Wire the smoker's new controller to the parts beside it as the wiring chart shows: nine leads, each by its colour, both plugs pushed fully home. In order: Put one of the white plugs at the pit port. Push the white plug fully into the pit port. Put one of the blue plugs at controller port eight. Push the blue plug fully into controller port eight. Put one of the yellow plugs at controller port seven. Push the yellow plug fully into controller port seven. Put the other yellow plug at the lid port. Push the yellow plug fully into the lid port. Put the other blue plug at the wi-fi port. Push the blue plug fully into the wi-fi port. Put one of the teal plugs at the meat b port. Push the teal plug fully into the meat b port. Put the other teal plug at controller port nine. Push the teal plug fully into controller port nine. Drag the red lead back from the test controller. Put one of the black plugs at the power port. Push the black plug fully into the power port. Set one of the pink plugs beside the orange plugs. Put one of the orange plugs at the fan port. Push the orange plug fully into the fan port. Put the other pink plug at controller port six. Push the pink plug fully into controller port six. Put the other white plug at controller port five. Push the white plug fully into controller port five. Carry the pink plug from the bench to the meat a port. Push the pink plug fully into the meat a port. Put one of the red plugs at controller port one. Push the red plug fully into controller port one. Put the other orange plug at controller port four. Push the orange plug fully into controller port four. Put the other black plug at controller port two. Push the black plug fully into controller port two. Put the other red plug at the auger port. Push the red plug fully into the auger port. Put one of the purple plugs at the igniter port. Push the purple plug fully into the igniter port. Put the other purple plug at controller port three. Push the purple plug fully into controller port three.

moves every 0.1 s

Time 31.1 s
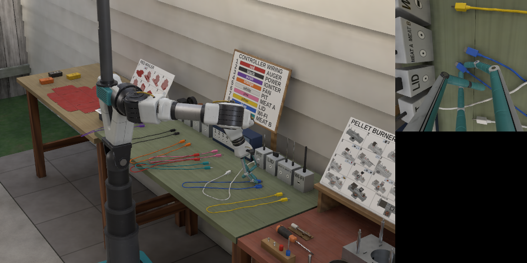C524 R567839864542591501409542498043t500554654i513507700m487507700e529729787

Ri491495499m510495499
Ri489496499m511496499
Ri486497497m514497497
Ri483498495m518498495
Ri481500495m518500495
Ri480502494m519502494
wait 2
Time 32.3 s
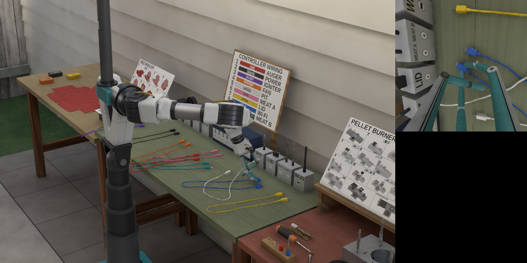C524 R566835864542591501409542498042t500554654i512508702m488508702e529727785

R480458519500488500500e496481494
R473461532500487500500e501484508
R469472545500486500500e506487522
R467484553499486500500e511492537
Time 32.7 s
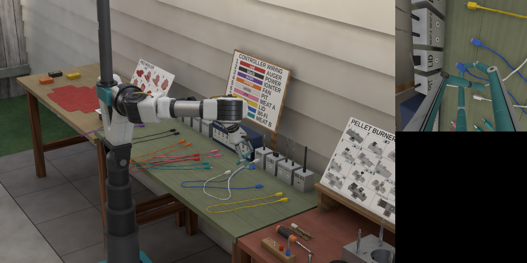C524 R559823872542591507411542486042t500554654i512508702m488508702e529721786

R466494558499486500500e512494544
R466498560500486500500e512499547
R466500560500486500500e510500548
R467500560501485500500e508502547
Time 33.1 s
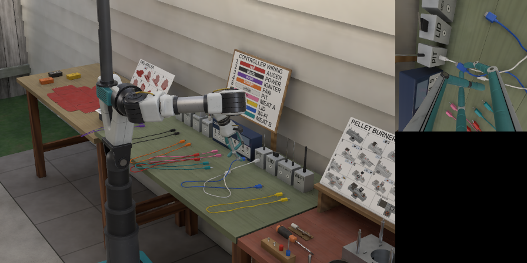C524 R549822890540591512414542472042t500554654i512508702m488508702e532720802

R466502560501485500500e505502551
R469504559501485500500
R480511556500486500500
R496516551500486500500
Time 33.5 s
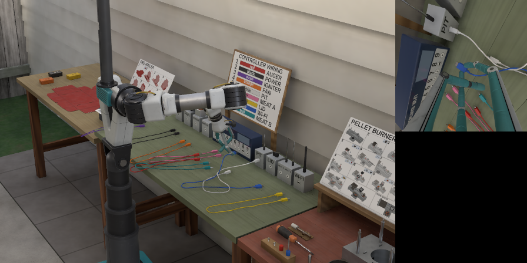C524 R540824909538591519419542459042t500554654i512508702m488509702e534720818

R511521541500488500500
R520520530501490500500
R521514520
R517508513
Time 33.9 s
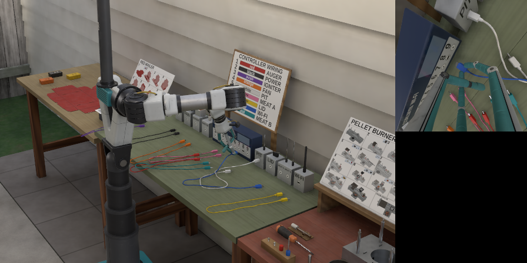C524 R544830921535591523424542450043t500554654i512508702m488509702e534726825

R510503508e499504504
R505501505e501499502
Re501498501
hold
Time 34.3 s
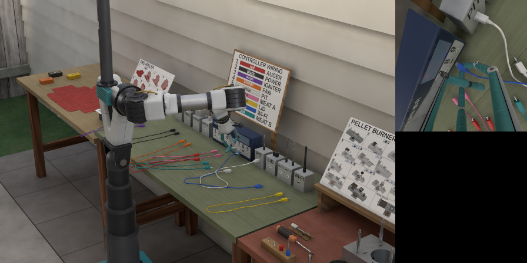C524 R547831923535591524425542450043t500554654i512508702m488509702e534726827

hold
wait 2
R501497502501502500500
R503496504502504499500
R504495505502504499500
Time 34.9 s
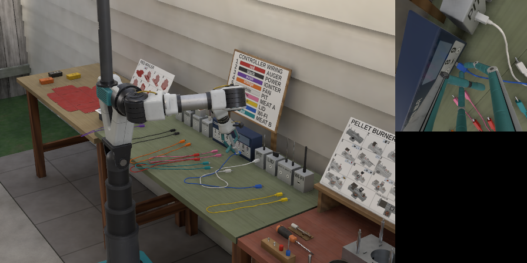C524 R548831923536590524424543451043t500554654i512508702m488509702e534726827

R503497504
R503498504
R503499503500501500500
R504498504
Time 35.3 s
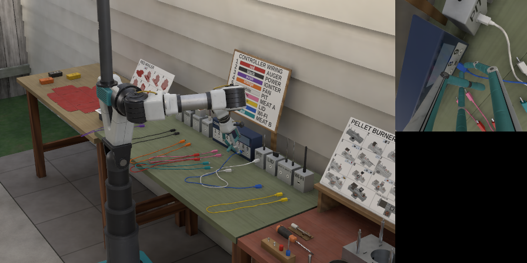C524 R549830924537590524423544453043t500554654i512508702m488509702e534726828

R505497505
R506496506
R507497506
R507497506
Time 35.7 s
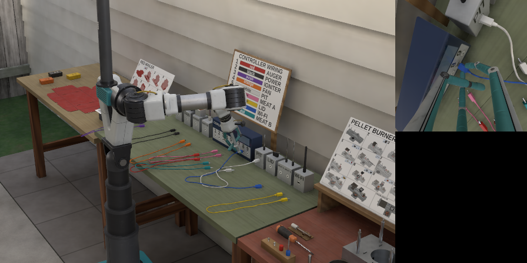C524 R551830926536590524423543453046t500554654i512512702m488512702e534726829

R507497505
R506497505
R506498505
hold
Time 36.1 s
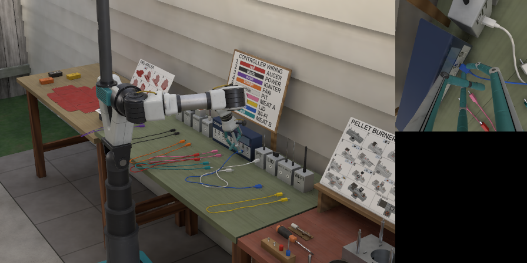C524 R552829926536590524423543453049t500554654i513515702m488515702e534726829

hold
R503499502
R502499501
hold
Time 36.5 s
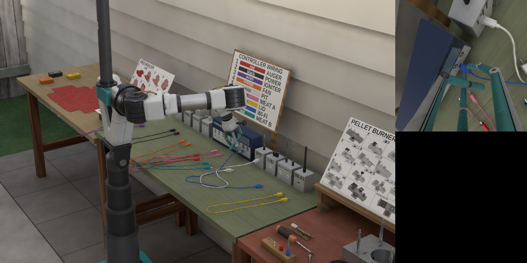C524 R552829926536590524423543453049t500554654i513515702m488516702e534727829

hold
R502499502
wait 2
Ri504502500m496502500
Ri505503500m494503500
Ri507504500m493504500
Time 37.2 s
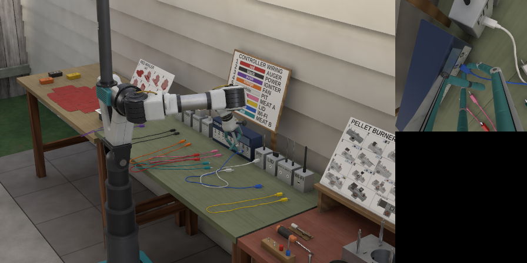C524 R552829927536590524423543454053t500554654i515516702m486517702e534727829

Ri503502500m497502500
Ri499499500m502499500
Ri498495499m501495499
Ri499494498m500494498
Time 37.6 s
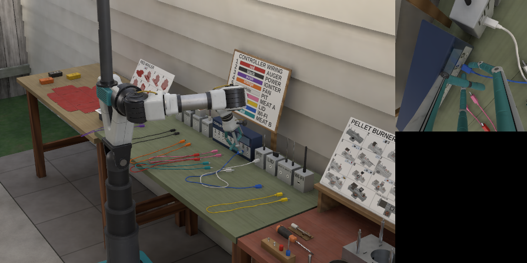C524 R553829927537590524423544454055t500554654i518517702m484517702e534726829

Ri500496498
hold
Rm499499500
Ri501499500m499499500
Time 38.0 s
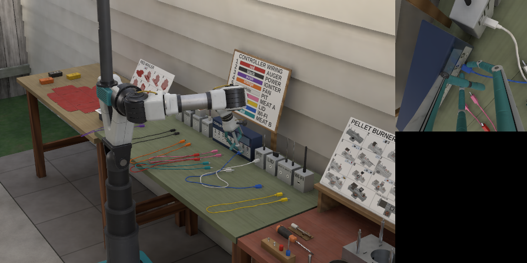C524 R553829927537590524423544454052t500554654i518513700m483513700e534726829

Rm499499500
Rm499499500
Ri501499499
R498499500
R495500497500499500500
R492501494499498500500
R488503490499497500500m499500499
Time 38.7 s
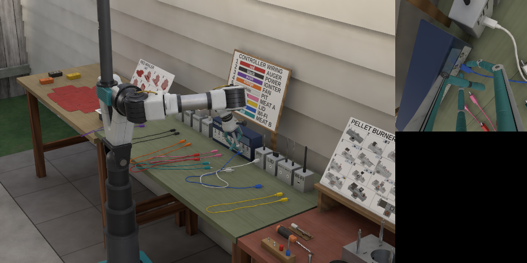C524 R552830926536590524423544453052t500554654i519511699m482511700e534726828

R486505487498497500500
R487506489499497500500
R490506492499497500500
R494505495499498500500
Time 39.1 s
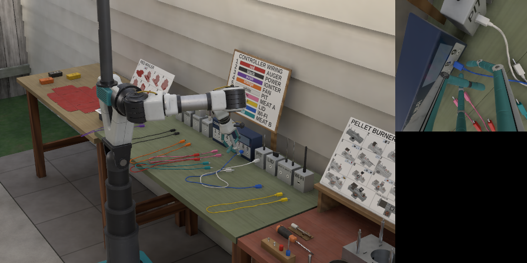C524 R548832923536590524425543450052t500554654i519511699m481511699e534727826

hold
hold
hold
hold
Ri485492499m514492499
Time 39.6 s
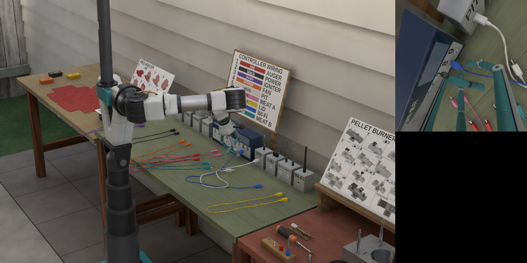C524 R548833922535591524425543449052t500554654i519511699m481511699e534727826

hold
Ri487492499m514492499
Ri494496499m507496499
R499498501i490495497m511494497
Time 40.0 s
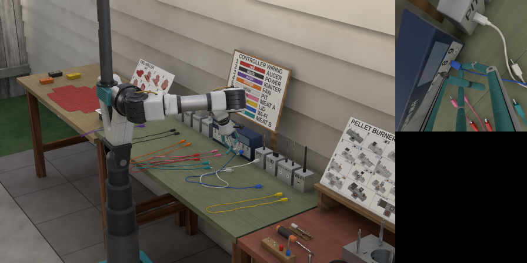C524 R547833922535591524425542449034t500554654i508503700m493504700e534727826

Ri486493495m515492495
Ri482492493m519490493
Ri478492490m521489491
Ri475493489m523489489
Ri474495489
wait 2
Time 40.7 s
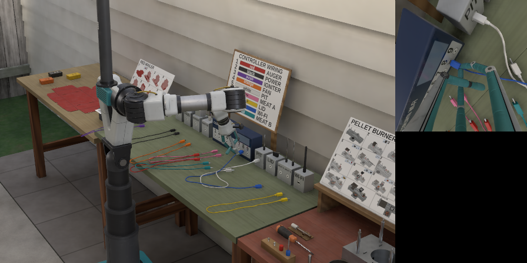C524 R547833922535591524425542449031t500554654i506501699m494502699e534727826

R502497505
R502496508
R505495509
R507495509
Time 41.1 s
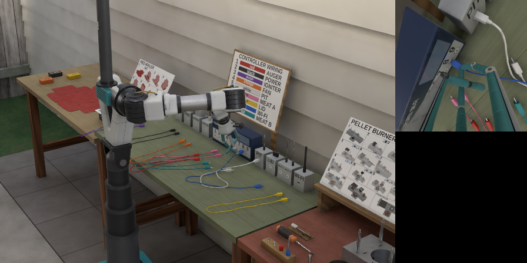C524 R547832923535591523425542449031t500554654i505503699m495504699e534727827

R509495509i497499499m503497498
R510495509i495496497m505493496
R509497508i494490496m507488494
R507498506i492482494m509479492
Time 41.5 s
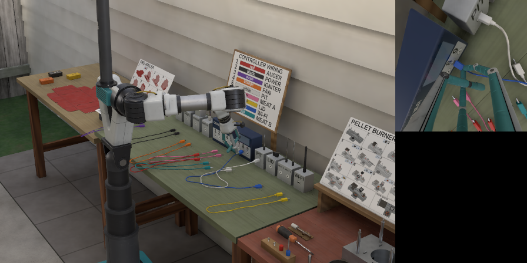C524 R548832924534591523425541448037t500554654i505510699m494510699e534727828

Ri490475492m512472490
R506498504i488473490m513472489
R502500502
R500501500i496498500m504498500
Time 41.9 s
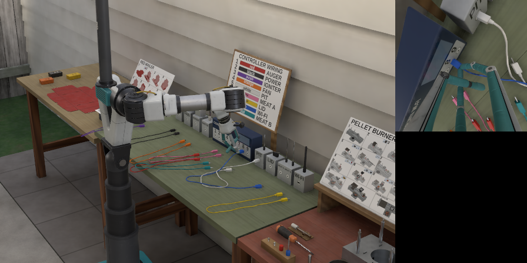C524 R547832923534591523425541448030t500554654i505500697m495500697e534728828

R500501500i494500500m507500500e500499497
Ri492502501m509502501e500498498
Ri490499499m511499499
Ri488497497m513497497
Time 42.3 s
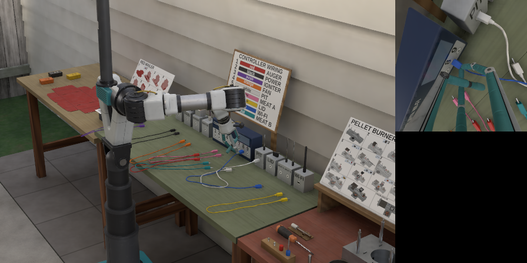C524 R548832923535591524425542449031t500554654i505503701m495504701e534727827

Ri486495494m515495493
hold
Ri509506500m491506500
Ri513509501m486509501
Ri514509501m486510502
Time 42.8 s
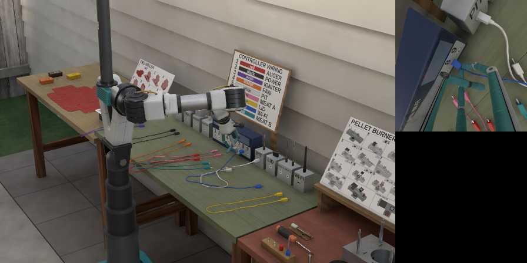C524 R548832923535591524425542449040t500554654i511507700m489507700e534727827

Ri509505501m490506501
Ri500500499m500500499
Ri497498499m503497499
Ri497497499m504497499
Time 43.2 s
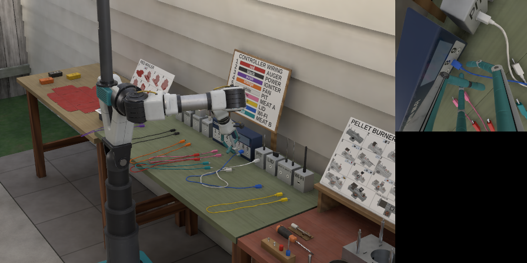C524 R548832923535591524425542449050t500554654i517511700m482511700e534727827

Ri498498500
Ri499499500
Rm501499500
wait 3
R499500501
hold
hold
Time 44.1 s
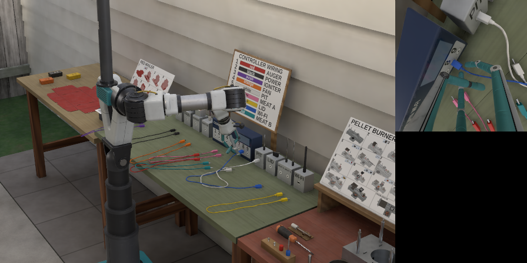C524 R548832924535591524425542449046t500554654i515509700m485509700e534727827

hold
hold
Ri487493498m512493498
hold
hold
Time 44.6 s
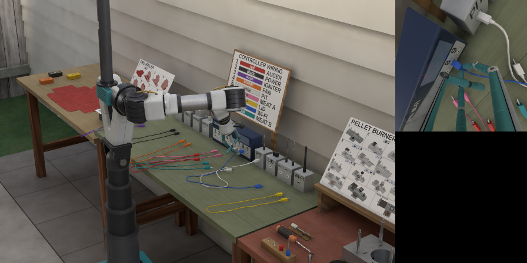C524 R548833924535591524425542449035t500554654i508504699m492505699e534727827

Ri492496498m508495498
Ri488494496m512494496
Ri484492495m517492494
Ri481491493m520491492
Ri477491490m524490489
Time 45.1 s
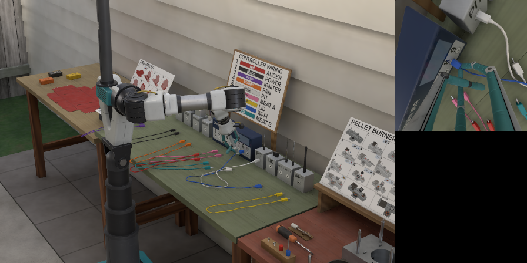C524 R547833923535591524425542449032t500554654i507502700m493502700e534727827

Ri476492489m524492489
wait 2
R503497503
R505496505
R507494506
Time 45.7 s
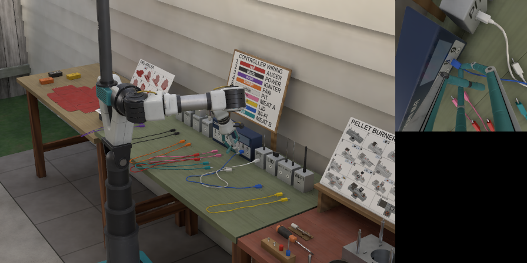C524 R548832923535591523425542449032t500554654i506503699m494503699e534727828

R509494507
R508495507i494497497m505497497
Ri491493495m508493496
R506498505i488487492m511487493
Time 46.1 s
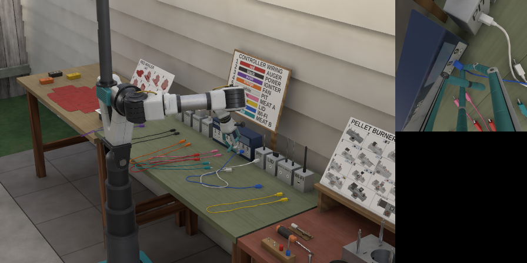C524 R549831924534591523425541449037t500554654i507509700m493509699e534727828

Ri485481491m514480491
Ri484477489m515476489
R505498504i485475489m514474489
R502499502
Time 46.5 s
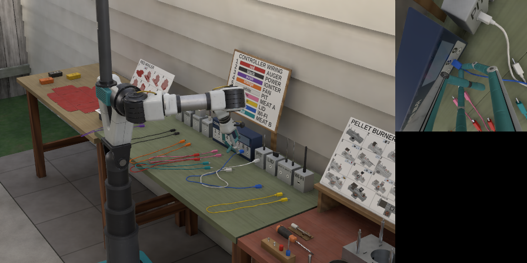C524 R548832924534591523425541448033t500554654i507503698m493503698e534727828

R499500500
R499499500
hold
hold
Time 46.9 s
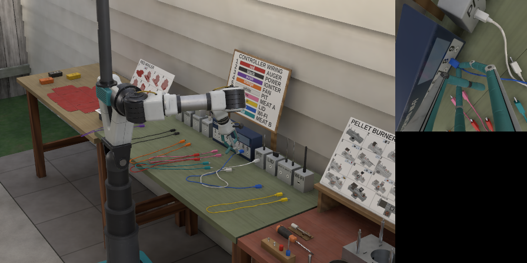C524 R546833923534591523425541448033t500554654i507496697m493496697e534727827

hold
hold
Ri512507500m485509502
Ri510506498
R503497503i510505497m485508501
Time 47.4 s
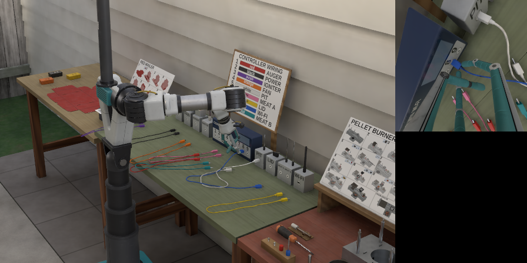C524 R548832924535591524425542449045t500554654i515501695m481503698e534727827

Ri509506500m489507501
Ri502506503m500504501
Ri499505505m505503502
Ri495503504m508501501
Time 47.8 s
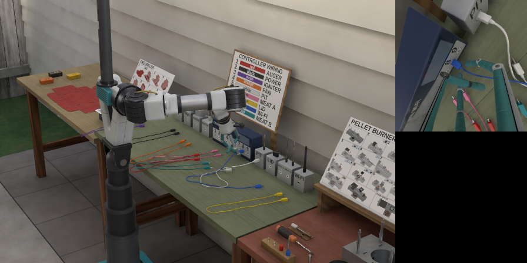C524 R548832924535591524425542449050t500554654i518507698m480508700e534727827

hold
Rm503500500
hold
hold
R496491498m500501500
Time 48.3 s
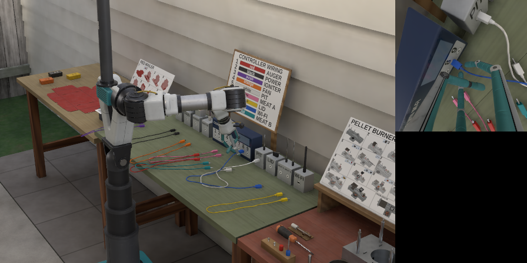C524 R548832924535591524425542449046t500554654i515508700m485508700e534727827

R494482494i500501500
R495473484500501500500
R497470472500503500500e500482469
R505475457500505500500e499484455
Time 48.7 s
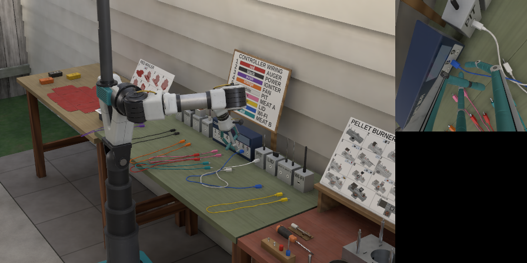C524 R547825918536590524425543450047t500554654i515509700m484509700e534723822

R512481446500506500500e497487446
R518491437499506500500e495495439
R522495434499506500500e492498436
R523498433499506500500e489502436
